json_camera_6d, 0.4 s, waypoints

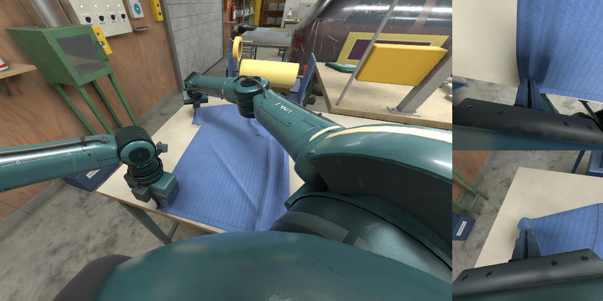R -155 -232 784, -15 14 98, 97 -15 17, 4. L -182 147 428, -4 75 66, 95 23 -21, 4. Base. Head -38 45. Camera 1244, 0 -71 -71
{"right": {"position": [-0.155, -0.232, 0.784], "rotation": [-0.166, -0.980, 0.113, 0.974, -0.145, 0.174], "gripper": 0.004}, "left": {"position": [-0.182, 0.147, 0.428], "rotation": [0.306, -0.621, 0.722, 0.951, 0.228, -0.208], "gripper": 0.004}, "base": [0.000, 0.000, 0.000], "head": [-0.661, 0.784]}

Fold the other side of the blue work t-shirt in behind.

{"right": {"position": [-0.142, -0.260, 0.753], "rotation": [-0.108, -0.984, 0.143, 0.979, -0.080, 0.186], "gripper": 0.005}, "left": {"position": [-0.178, 0.138, 0.417], "rotation": [0.304, -0.619, 0.724, 0.951, 0.246, -0.188], "gripper": 0.004}, "base": [0.000, 0.000, 0.000], "head": [-0.661, 0.784]}
